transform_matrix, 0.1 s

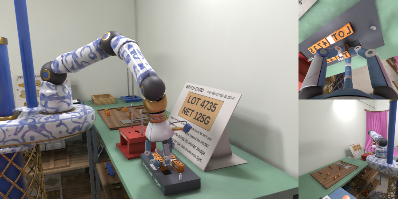R 388 -487 63, 13 3 -99, -85 -51 -13, 15, tips 0 -18 146, 8 5 142, -16 9 146. Base. Camera 102 -1217 422, 31 93 -18, 95 -32 -3
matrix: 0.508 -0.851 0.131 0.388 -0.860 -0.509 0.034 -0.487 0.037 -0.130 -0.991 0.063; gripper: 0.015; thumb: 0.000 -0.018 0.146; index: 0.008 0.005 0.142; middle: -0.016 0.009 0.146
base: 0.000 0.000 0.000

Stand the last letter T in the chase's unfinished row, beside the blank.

matrix: 0.508 -0.853 0.119 0.387 -0.861 -0.508 0.033 -0.486 0.032 -0.119 -0.992 0.063; gripper: 0.000; thumb: 0.000 -0.010 0.143; index: 0.007 0.004 0.141; middle: -0.008 -0.001 0.141
